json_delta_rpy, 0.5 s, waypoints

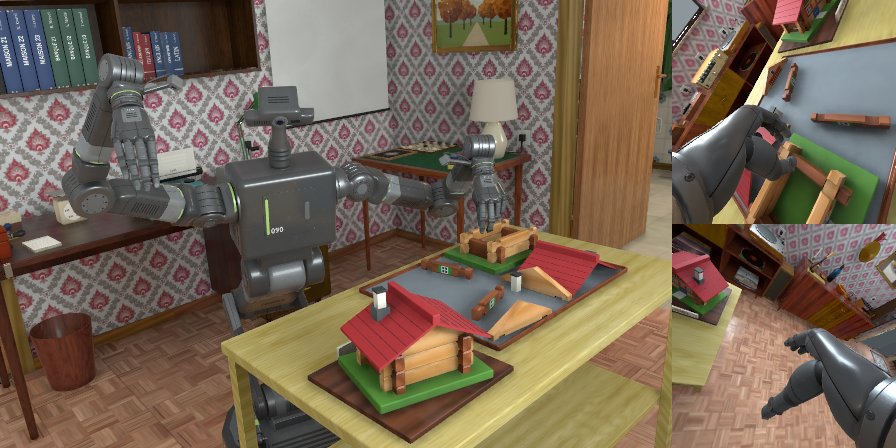R 432 -373 1208, 0 0 -100, 100 0 0, 96, tips 15 -12 123, 21 106 124, 4 106 125, -13 107 122, -28 104 102. L 359 468 928, -2 1 -100, -93 36 3, 30, tips 15 -24 124, 24 -69 126, 6 -69 125, -10 -40 66, -22 -39 60. Base. Camera 1613 -444 1445, -89 34 -31, 38 92 -7

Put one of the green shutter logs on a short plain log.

{"right": {"position": {"x": 0.1, "y": -0.2, "z": -0.1}, "rotation": {"roll": 0.1, "pitch": 0.0, "yaw": 0.0}}, "left": {"position": {"x": -7.7, "y": -81.8, "z": -19.0}, "rotation": {"roll": -0.6, "pitch": -1.0, "yaw": -30.0}, "thumb": {"thumb_x": 0.2, "thumb_y": 0.3, "thumb_z": 0.0}, "index": {"index_x": 0.0, "index_y": -0.1, "index_z": 0.0}, "middle": {"middle_x": 0.0, "middle_y": -0.1, "middle_z": 0.0}, "ring": {"ring_x": 0.0, "ring_y": 0.1, "ring_z": 0.0}, "little": {"little_x": 0.7, "little_y": 0.1, "little_z": -0.1}}, "base": {"forward": -0.1, "left": 0.1, "turn_left": 0.0}}
